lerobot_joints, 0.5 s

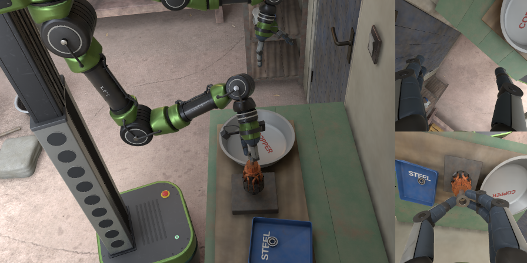R joints 15 7 108 -40 -102 -114, 474 -395 239, 0 0 -100, 6 100 0, 14, tips 0 -15 144, 12 16 146, -12 16 146. L joints -13 57 29 18 -106 26, 734 41 255, 27 -6 -96, -94 -25 -24, 126, tips 0 75 145, 12 -74 147, -12 -74 147. Torso joints 780. Base. Camera 226 -1173 1232, 9 69 -72, 95 -26 -14
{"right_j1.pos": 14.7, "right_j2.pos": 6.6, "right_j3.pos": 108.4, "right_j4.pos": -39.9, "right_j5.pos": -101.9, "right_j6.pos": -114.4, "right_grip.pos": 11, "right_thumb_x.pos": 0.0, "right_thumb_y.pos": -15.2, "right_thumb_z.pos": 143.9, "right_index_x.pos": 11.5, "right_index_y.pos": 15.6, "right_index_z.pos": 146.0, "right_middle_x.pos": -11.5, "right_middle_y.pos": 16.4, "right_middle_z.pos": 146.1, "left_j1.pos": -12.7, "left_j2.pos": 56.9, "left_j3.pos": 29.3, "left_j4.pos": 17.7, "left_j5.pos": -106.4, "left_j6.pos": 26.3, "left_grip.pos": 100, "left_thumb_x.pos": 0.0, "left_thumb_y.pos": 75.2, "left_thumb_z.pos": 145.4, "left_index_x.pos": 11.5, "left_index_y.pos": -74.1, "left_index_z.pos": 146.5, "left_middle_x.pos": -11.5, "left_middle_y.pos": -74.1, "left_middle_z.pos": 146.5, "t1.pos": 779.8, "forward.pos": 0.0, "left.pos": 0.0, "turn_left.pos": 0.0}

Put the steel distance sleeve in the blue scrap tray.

{"right_j1.pos": 16.3, "right_j2.pos": 7.9, "right_j3.pos": 108.9, "right_j4.pos": -39.6, "right_j5.pos": -102.2, "right_j6.pos": -117.1, "right_grip.pos": 0, "right_thumb_x.pos": 0.0, "right_thumb_y.pos": 3.6, "right_thumb_z.pos": 134.6, "right_index_x.pos": 11.5, "right_index_y.pos": -0.3, "right_index_z.pos": 139.2, "right_middle_x.pos": -11.5, "right_middle_y.pos": 1.3, "right_middle_z.pos": 140.1, "left_j1.pos": -12.7, "left_j2.pos": 57.0, "left_j3.pos": 29.2, "left_j4.pos": 17.7, "left_j5.pos": -106.3, "left_j6.pos": 26.3, "left_grip.pos": 100, "left_thumb_x.pos": 0.0, "left_thumb_y.pos": 75.2, "left_thumb_z.pos": 145.4, "left_index_x.pos": 11.5, "left_index_y.pos": -74.1, "left_index_z.pos": 146.5, "left_middle_x.pos": -11.5, "left_middle_y.pos": -74.1, "left_middle_z.pos": 146.5, "t1.pos": 779.8, "forward.pos": -0.2, "left.pos": 0.0, "turn_left.pos": 0.0}
